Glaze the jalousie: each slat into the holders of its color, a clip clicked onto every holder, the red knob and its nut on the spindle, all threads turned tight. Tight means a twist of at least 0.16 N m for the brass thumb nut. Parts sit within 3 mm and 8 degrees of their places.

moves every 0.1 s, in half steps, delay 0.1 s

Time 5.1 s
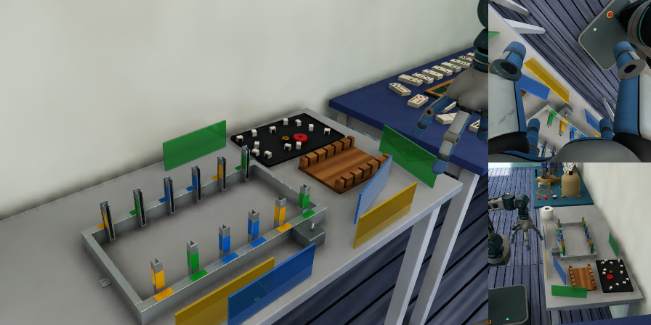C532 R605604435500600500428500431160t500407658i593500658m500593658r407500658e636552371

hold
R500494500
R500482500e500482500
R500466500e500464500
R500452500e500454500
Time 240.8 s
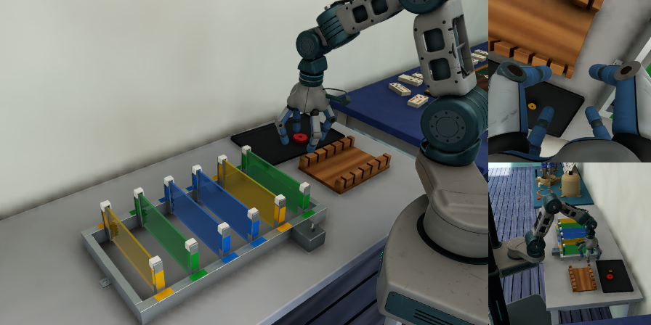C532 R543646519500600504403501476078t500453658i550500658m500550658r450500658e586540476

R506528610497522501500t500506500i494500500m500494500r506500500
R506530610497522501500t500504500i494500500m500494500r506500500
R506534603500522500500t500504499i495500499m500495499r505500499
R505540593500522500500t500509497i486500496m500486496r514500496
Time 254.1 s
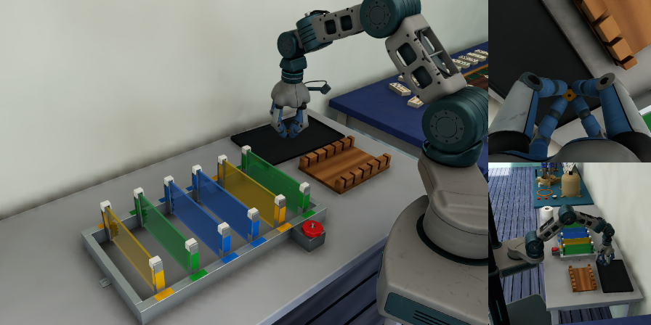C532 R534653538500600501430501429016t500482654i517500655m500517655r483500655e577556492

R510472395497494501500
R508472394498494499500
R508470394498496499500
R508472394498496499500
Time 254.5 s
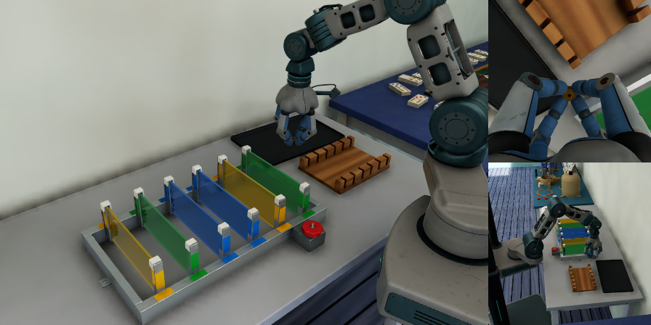C532 R536647515500600501432501426016t500482654i517500655m500517655r483500655e583545478

R508472394498496499500
R508472394498494499500
R508472394
R508472394498496499500i463500472m500461468
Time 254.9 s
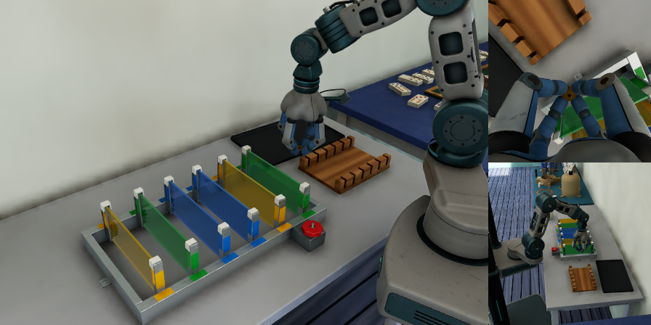C532 R537641493500600501435501424016t500482654i517500655m500517655r483500655e591538466

R508472394498494499500
R506474393498494499500
R506482393
R507490391497496498500
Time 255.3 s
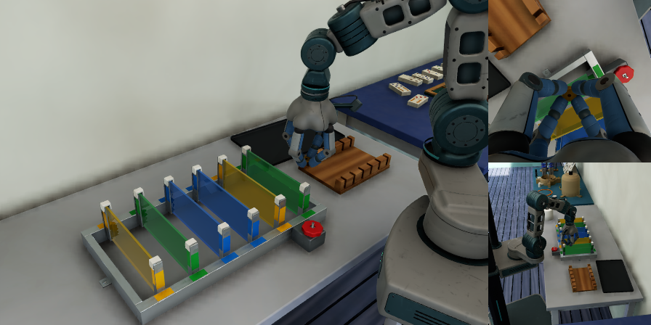C532 R539636471500600501437501422015t500482654i517500655m500517655r483500655e599534457

R508504394497494498500
R507520400498494499500
R505544413
R504560429498496499500
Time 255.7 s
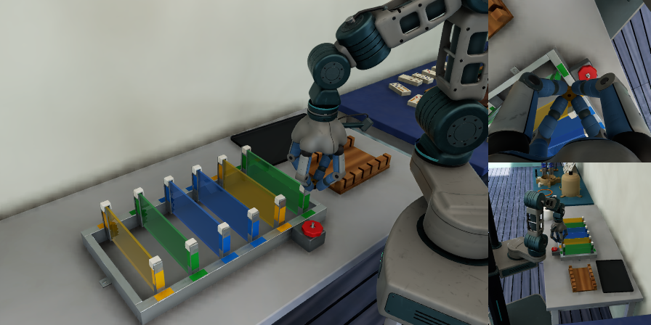C532 R540638449500600501440501420015t500482654i517500655m500517655r483500655e601533454

R503556454e463510484
R502540478497498501500e475510487
R503520492499498502500
hold
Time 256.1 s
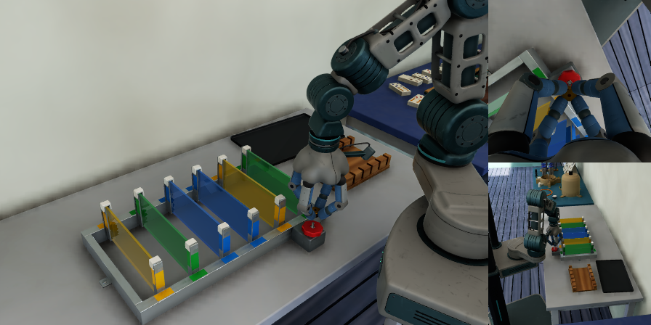C532 R541648440501600500442501419015t500482654i517500655m500517655r483500655e593534452

hold
Ri464500473m500461467r536500473
hold
R500502500
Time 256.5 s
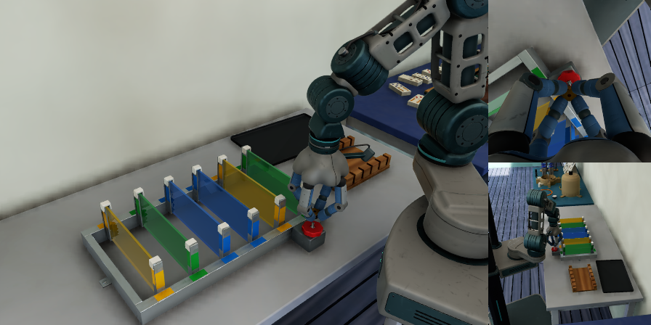C532 R541649440500600501442501418015t500482654i517500655m500517655r483500655e592534451

R500504500
R500508500
R500510500
R502508501497500501500
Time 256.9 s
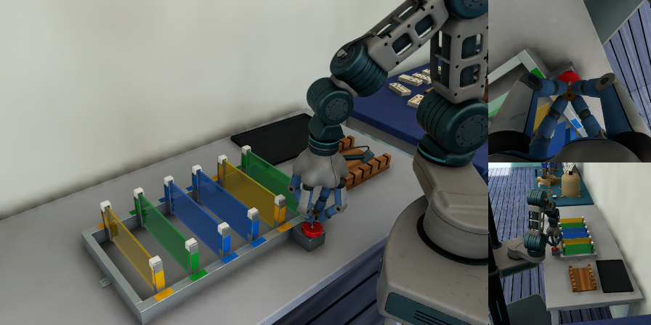C532 R541650440500600500442501418015t500482654i517500655m500517655r483500655e592534451

R502508501
R501508503
R500506500
R500504500m500460466
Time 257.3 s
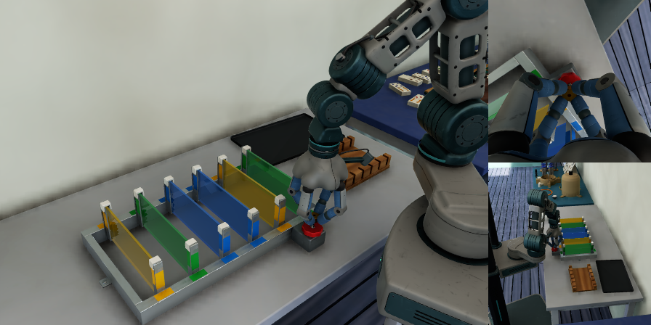C532 R541652441500600499442499419015t500482654i517500655m500517655r483500655e591535451

R500504500
R500508500
R500510500
R500510500
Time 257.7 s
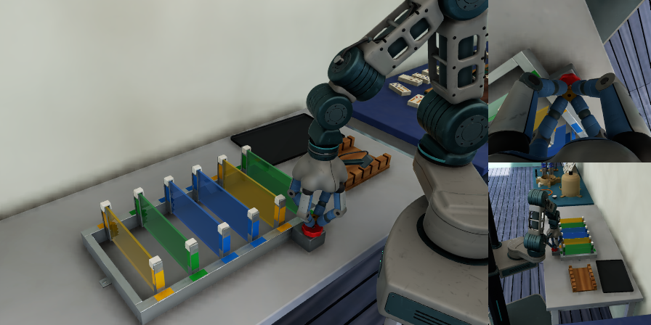C532 R541653441500600499442500418015t500482654i517500655m500516655r483500655e590535451

R500500500
hold
hold
hold
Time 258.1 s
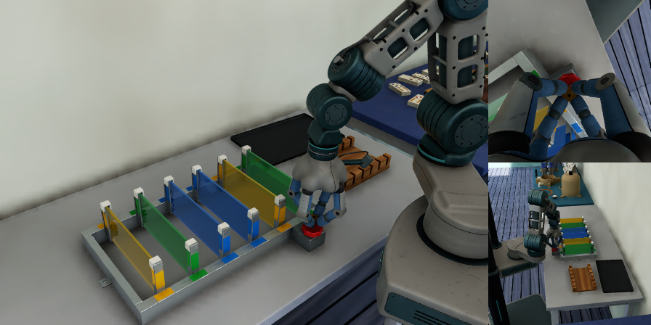C532 R541653441500600499442499418015t500482654i517500655m500516655r483500655e589535451

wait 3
R500502500
R500504500
hold
hold
Rt500524485i464501474m500460465r535501474
R500502500
R503500499
R502500501
R498498499
R497498498
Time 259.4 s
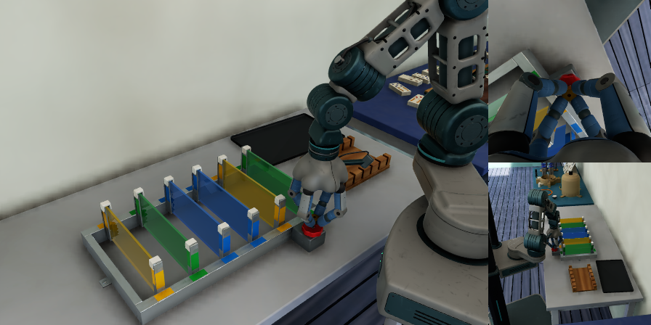C532 R541653441500600499442499418015t500482654i517500655m500516655r483500655e590535451

R497502498
R498504499
R500504500
R500504500
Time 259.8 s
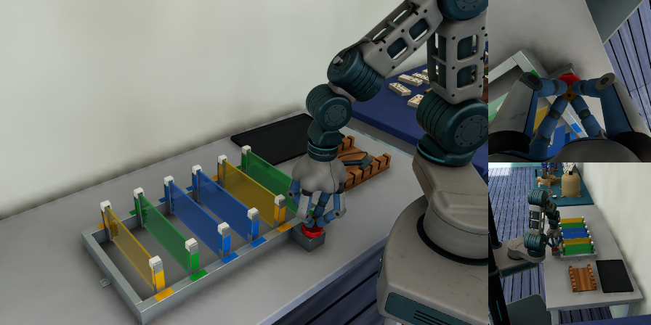C532 R541653440500600499442500418015t500482654i517500655m500516655r483500655e589535451

R500504500
R500506500
hold
R500504500
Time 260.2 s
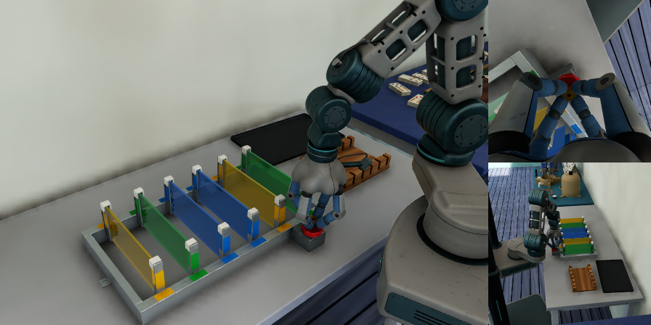C532 R541654440500600499442500418015t500482654i517500655m500516655r483500655e588535451

R500504500
R500506500
R500504500
R500506500
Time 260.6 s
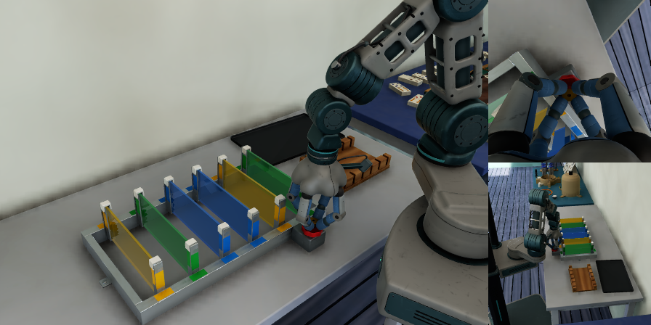C532 R541655440500600499442499418015t500482654i517500655m500516655r483500655e587536451

hold
R500506500
hold
Ri465500475m500460464r535500475
R500504500
hold
R500500500
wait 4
R500502500500544500500
R500502500502588501500
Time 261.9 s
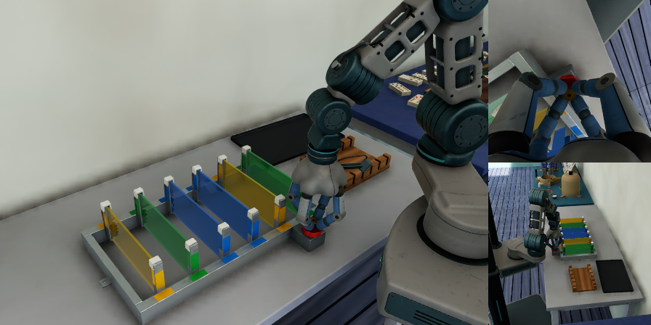C532 R541655440500600499439499421015t500482654i517500655m500516655r483500655e587536451

R502500501502608501500
R502500501500610500500
R502502501502608501500
R503502499504608505500
